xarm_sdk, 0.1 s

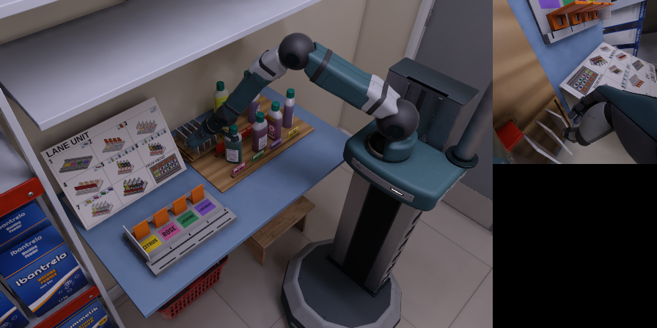R 332 -601 953, -33 -60 -72, 94 -21 -26, 19, tips 16 30 125, 21 63 125, 4 63 126. Base. Camera 978 349 2022, -48 -50 -72, -73 69 1
arm.set_servo_cartesian([332.2, -600.8, 952.9, -160.5, 39.7, 90.4])
arm.set_gripper_position(165)
arm.move_thumb(15.6, 29.7, 124.8)
arm.move_index(21.2, 63.3, 125.1)
arm.move_middle(4.2, 63.3, 125.5)
base.move(0.0, 0.0, 0.0)

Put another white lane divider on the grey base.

arm.set_servo_cartesian([333.0, -604.4, 943.8, -160.6, 39.7, 90.4])
arm.set_gripper_position(110)
arm.move_thumb(15.6, 35.7, 124.8)
arm.move_index(21.2, 59.3, 126.1)
arm.move_middle(4.2, 58.4, 125.5)
